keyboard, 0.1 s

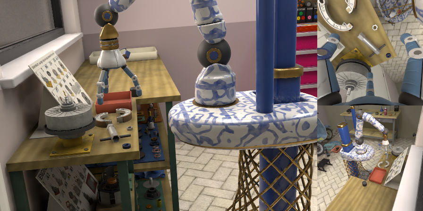R -164 288 1164, 0 100 0, 52 0 -86, 140, tips 0 -78 147, 68 39 147, -68 39 147. Camera 1225, -2 28 96, 100 7 0

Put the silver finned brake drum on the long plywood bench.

> a10 r10 s7 e3 z2
